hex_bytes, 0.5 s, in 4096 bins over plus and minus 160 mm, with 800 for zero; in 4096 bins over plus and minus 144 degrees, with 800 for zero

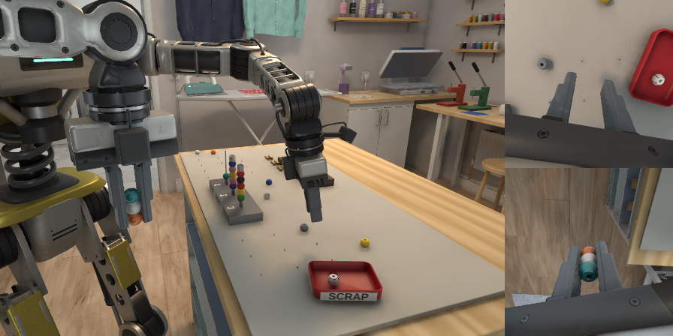R -147 196 386, 0 100 0, 83 0 56, 17. L 117 300 603, 17 98 1, 4 0 -100, 30. Base. Camera 1213, 0 33 94, 100 0 0

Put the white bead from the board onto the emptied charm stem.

800800800800800800FFF7F62F36DF802798801B96800800800
